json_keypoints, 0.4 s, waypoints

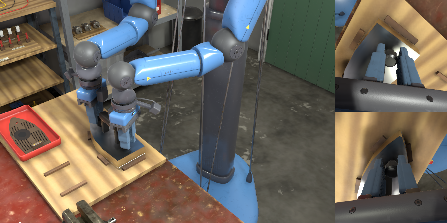R 420 -178 867, 0 0 -100, -98 -18 0, 23. L 458 -21 866, 0 0 -100, 98 18 0, 23. Base. Camera 1129 570 1623, -67 -45 -59, -55 84 -1
{"right": {"points": [419.9, -178.3, 987.3, 441.6, -174.2, 867.3, 398.8, -181.8, 867.2]}, "left": {"points": [458.2, -21.9, 986.1, 479.6, -17.5, 866.2, 437.2, -25.3, 866.1]}, "base": [0.0, 0.0, 0.000]}

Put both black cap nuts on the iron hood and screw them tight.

{"right": {"points": [412.2, -175.5, 986.9, 426.1, -186.9, 867.0, 399.1, -164.4, 866.9]}, "left": {"points": [465.8, -24.0, 985.8, 479.5, -34.9, 865.8, 452.9, -12.5, 865.8]}, "base": [0.1, -0.2, 0.000]}
